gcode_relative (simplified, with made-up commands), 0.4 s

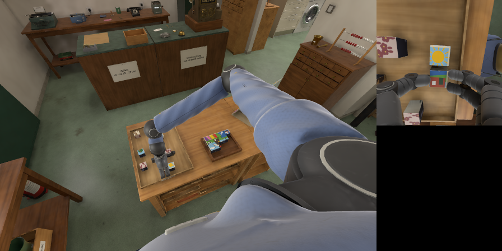R 560 -97 42, 1 0 -100, -99 14 -1, 34, tips 0 -30 158, 15 27 160, -15 27 160. Base. Head -28 50. Camera 125 -42 959, 56 -30 -77, -47 -88 0

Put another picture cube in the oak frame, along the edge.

G91 G1 X-0.3 Y0.0 Z1.2 A0.0 B0.0 C0.0 S17.1
M100 (thumb) 0.0 1.6 0.4
M100 (index) 0.0 -0.9 0.2
M100 (middle) 0.0 -0.9 0.2
